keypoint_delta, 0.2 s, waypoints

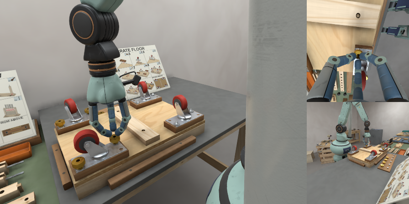R -118 235 387, 0 100 1, 21 1 -98, 10, tips 0 -13 147, 12 7 147, -11 7 146. Base. Camera 352, -2 39 92, 100 5 0

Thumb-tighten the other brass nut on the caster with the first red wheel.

R500508500478500491522500509t500500501i500500500m499500500 B500500500
